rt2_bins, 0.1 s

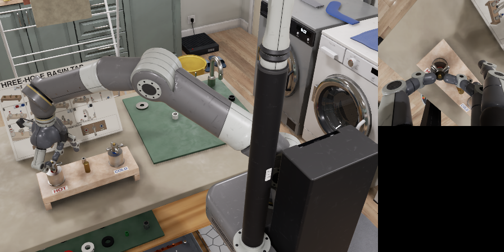R 547 520 142, 9 8 -99, 69 -73 1, 16, tips 0 -22 159, 30 95 177, 0 16 161, -30 94 176. Base. Camera -552 558 1054, 71 -35 -61, -45 -89 -2

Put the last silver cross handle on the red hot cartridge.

0 128 128 128 128 128 128 232 128 125 130 128 128 128 128 133 130 128 128 128 128 128 128
